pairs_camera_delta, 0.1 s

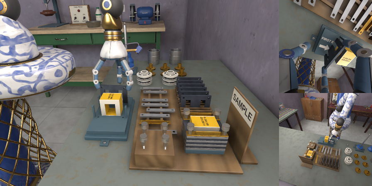R -86 -33 647, 0 95 32, -17 32 -93, 99, tips 0 -54 147, 54 27 147, -53 26 147. Base. Camera 355, -3 -88 -47

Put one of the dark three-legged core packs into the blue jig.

position x=+1 y=+4 z=-5 rotation rx=-0.2 ry=+0.2 rz=+0.5 grip=-15 thumb thumb_x=+0 thumb_y=+0 thumb_z=+0 index index_x=-11 index_y=-2 index_z=+0 middle middle_x=+12 middle_y=-1 middle_z=+0 | base forward=+0 left=+0 turn_left=+0.0
